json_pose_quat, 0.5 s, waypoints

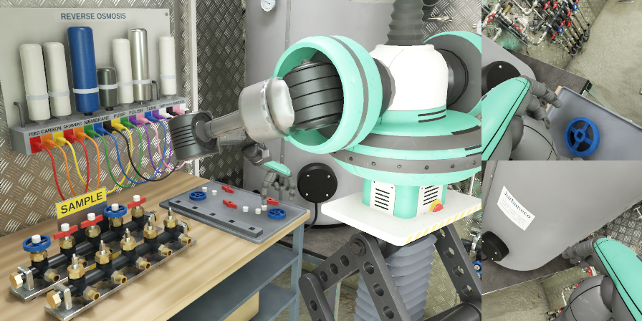R 264 -356 486, -1 0 -100, 88 -48 -1, 96, tips 15 -12 123, 21 106 124, 4 106 125, -13 107 122, -28 104 102. L 418 -56 61, 0 1 -100, 22 97 1, 49, tips 15 -3 124, 15 -90 125, 6 -43 74, -10 -41 66, -22 -40 59. Base. Camera -505 753 597, 77 -56 -32, -58 -81 1
{"right": {"position": [0.264, -0.356, 0.486], "rotation": [0.005, -0.859, -0.512, 0.004], "gripper": 0.096, "thumb": [0.015, -0.012, 0.123], "index": [0.021, 0.106, 0.124], "middle": [0.004, 0.106, 0.125], "ring": [-0.013, 0.107, 0.122], "little": [-0.028, 0.104, 0.102]}, "left": {"position": [0.418, -0.056, 0.061], "rotation": [0.001, -0.113, -0.994, -0.006], "gripper": 0.049, "thumb": [0.015, -0.003, 0.124], "index": [0.015, -0.090, 0.125], "middle": [0.006, -0.043, 0.074], "ring": [-0.010, -0.041, 0.066], "little": [-0.022, -0.040, 0.059]}, "base": [0.000, 0.000, 0.000]}

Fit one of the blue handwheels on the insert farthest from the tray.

{"right": {"position": [0.264, -0.355, 0.486]}, "left": {"position": [0.418, -0.055, 0.058], "rotation": [-0.002, -0.113, -0.994, -0.005], "gripper": 0.058, "thumb": [0.015, 0.003, 0.124], "index": [0.019, -0.098, 0.125], "middle": [0.005, -0.051, 0.097], "ring": [-0.010, -0.041, 0.065], "little": [-0.021, -0.040, 0.059]}}
